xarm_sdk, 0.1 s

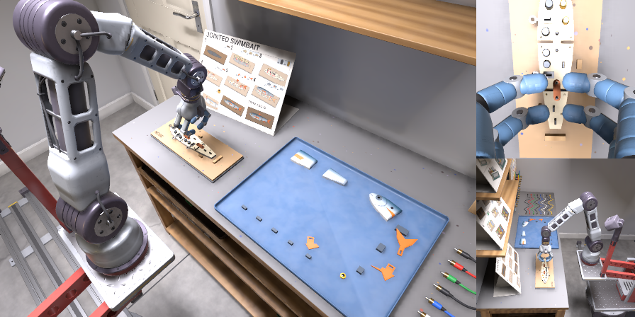R 726 135 102, -1 23 -97, 100 3 -1, 13, tips 18 -14 131, 18 15 131, -18 14 131, -18 -15 131. Base. Camera 290 -616 806, 44 54 -72, 70 -71 -9
arm.set_servo_cartesian([726.3, 134.7, 101.9, -179.7, -13.4, 91.5])
arm.set_gripper_position(87)
arm.move_thumb(18.4, -14.4, 130.6)
arm.move_index(18.4, 14.5, 130.9)
arm.move_middle(-18.4, 14.5, 130.8)
arm.move_ring(-18.4, -14.6, 130.6)
base.move(0.0, 0.0, 0.0)

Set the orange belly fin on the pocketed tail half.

arm.set_servo_cartesian([726.4, 134.7, 101.7, -179.7, -13.4, 91.5])
arm.move_thumb(18.4, -14.9, 130.8)
arm.move_index(18.4, 14.9, 130.9)
arm.move_middle(-18.4, 14.1, 130.7)
arm.move_ring(-18.4, -14.0, 130.7)
base.move(0.0, -4.6, 0.0)
